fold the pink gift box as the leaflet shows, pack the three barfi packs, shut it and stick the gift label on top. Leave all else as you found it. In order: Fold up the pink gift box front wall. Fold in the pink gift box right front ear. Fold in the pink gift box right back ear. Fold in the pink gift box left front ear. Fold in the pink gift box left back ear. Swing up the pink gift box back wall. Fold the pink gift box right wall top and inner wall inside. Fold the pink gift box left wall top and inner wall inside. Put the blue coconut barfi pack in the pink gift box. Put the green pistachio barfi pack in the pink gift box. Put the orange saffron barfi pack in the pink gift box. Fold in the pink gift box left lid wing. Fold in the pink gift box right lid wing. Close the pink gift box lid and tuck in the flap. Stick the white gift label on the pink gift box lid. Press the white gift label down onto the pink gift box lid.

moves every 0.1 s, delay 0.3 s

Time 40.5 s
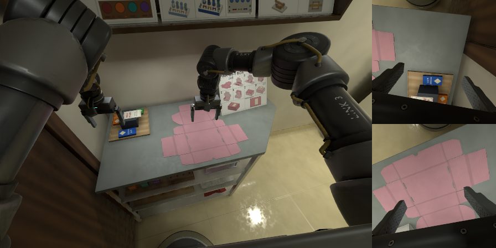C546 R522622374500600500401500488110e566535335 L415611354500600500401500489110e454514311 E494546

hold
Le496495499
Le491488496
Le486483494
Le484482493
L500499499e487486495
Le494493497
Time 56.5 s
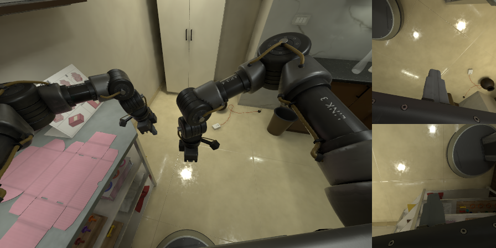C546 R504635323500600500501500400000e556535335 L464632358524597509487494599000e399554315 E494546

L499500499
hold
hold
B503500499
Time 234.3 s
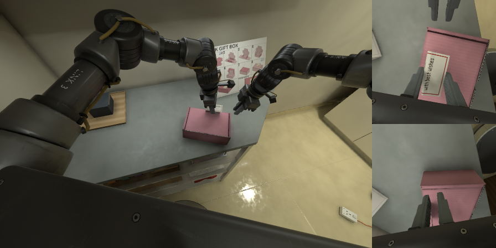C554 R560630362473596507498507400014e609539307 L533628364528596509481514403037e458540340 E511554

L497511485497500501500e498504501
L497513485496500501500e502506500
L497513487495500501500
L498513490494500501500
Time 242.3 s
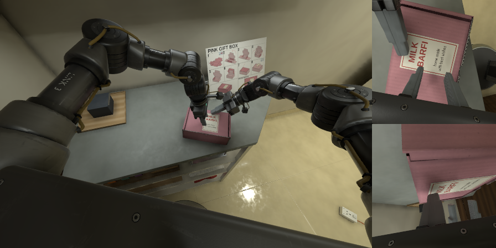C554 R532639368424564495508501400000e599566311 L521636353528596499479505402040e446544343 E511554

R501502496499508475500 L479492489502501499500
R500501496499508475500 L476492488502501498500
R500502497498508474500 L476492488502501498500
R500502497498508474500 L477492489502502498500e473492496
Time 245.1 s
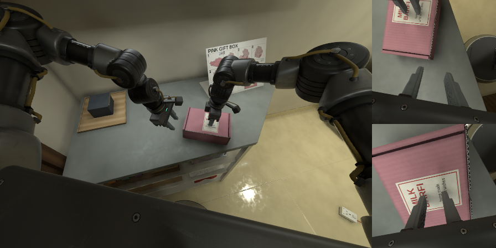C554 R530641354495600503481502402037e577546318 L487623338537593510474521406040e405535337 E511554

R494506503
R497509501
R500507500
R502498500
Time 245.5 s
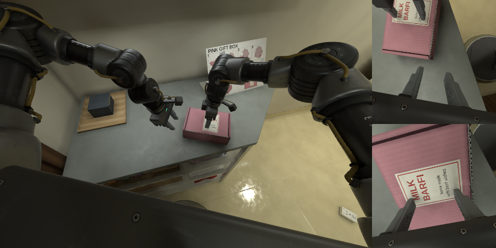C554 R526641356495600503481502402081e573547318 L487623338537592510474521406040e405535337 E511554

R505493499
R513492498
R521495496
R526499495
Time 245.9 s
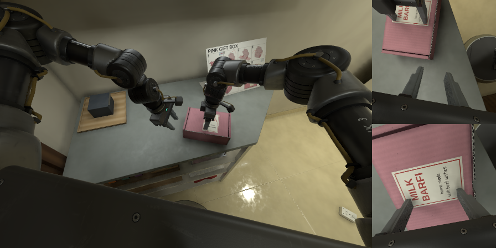C554 R526643357495600503481502402084e572548319 L487623338537592510474521406040e405535337 E511554

R526500494e524494496
R518504496
R509508498
R502509499
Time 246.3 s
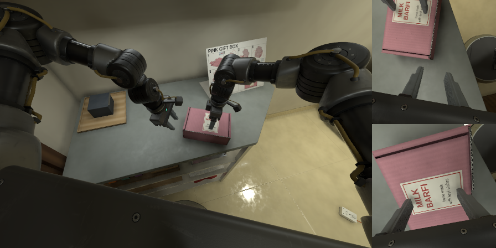C554 R533641355495600503481502402084e579546317 L487623338537592510474521406040e405535337 E511554

R501507500
hold
R501505500
hold
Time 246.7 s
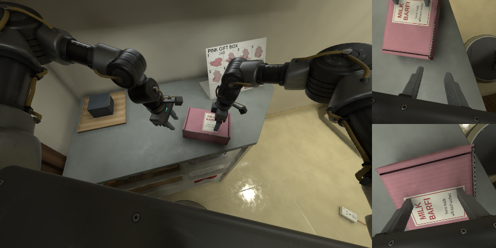C554 R538643354495600503481502402084e583546317 L487623338537592510474521406040e405535337 E511554

hold
hold
R502488498 L497498501500500500520
R505472496 L494496501
R514460492501499502500 L491494500
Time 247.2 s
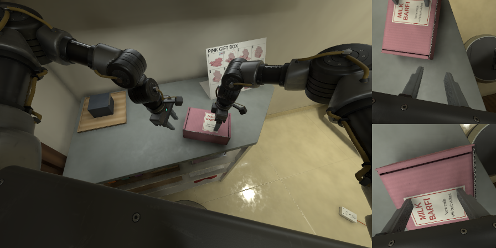C554 R538643355495600504481503402084e583547317 L487623338537592510474521406040e405535337 E511554

R523460486503497503500 L490493499
R533464483505496505500 L490492499
R538469482505496506500e556478473 L490492500
R538474483505496505500 L491493500
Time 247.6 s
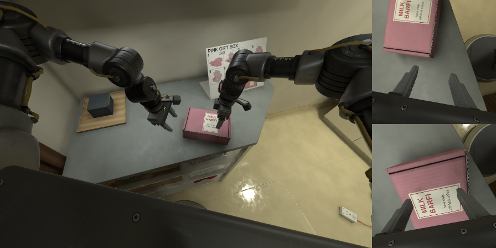C554 R540634353494600504481502402084e588540315 L485622338537592510474521406060e403534335 E511554

R533478485504496504500 L492495501
R519486491 L495497501
R507494497
L499500500
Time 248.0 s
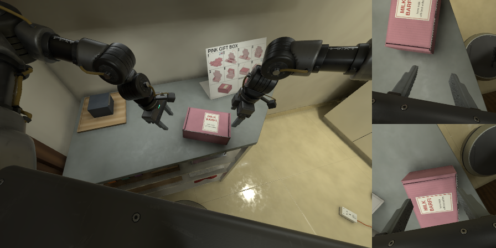C554 R554621346487599510486509401084e609531305 L480619338537592510474521406060e397532333 E511554

hold
hold
hold
R501500499500500501500
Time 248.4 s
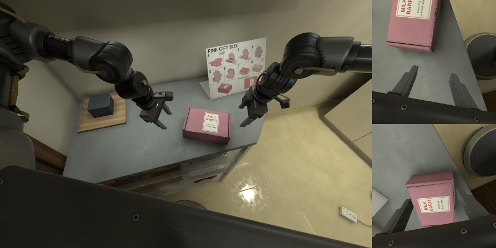C554 R559617344485598512488510401084e616530301 L479618338537592510474521406060e396532333 E511554

R501500499 L500499499
R501500499 L500499499
hold
hold
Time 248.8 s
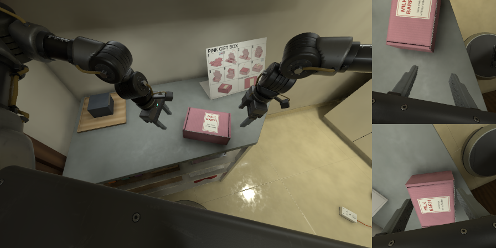C554 R559618344485598512488510401084e616530301 L479618338537592510474521406060e396532333 E511554

hold
hold
hold
hold
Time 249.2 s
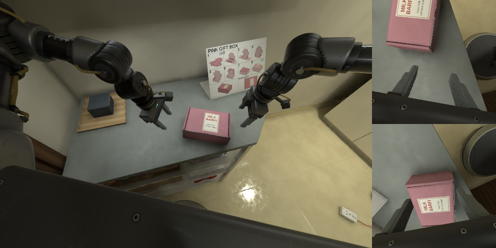C554 R559618344484598512488510401084e617530300 L479618338537592510474521406060e396532332 E511554

hold
hold
hold
hold
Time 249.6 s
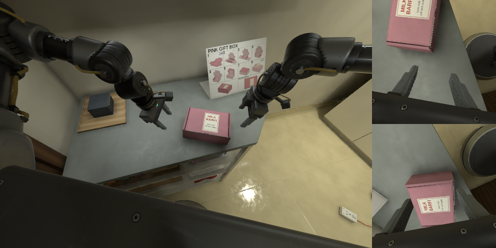C554 R559618344484598512488510401084e617530300 L479618338537592510474521406060e396532332 E511554

hold
hold
hold
hold
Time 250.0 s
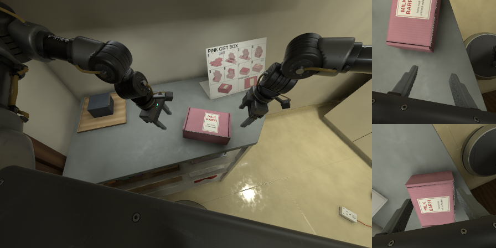C554 R559618344484598512488510401084e617530300 L479618338537592510474521406060e396532332 E511554

done
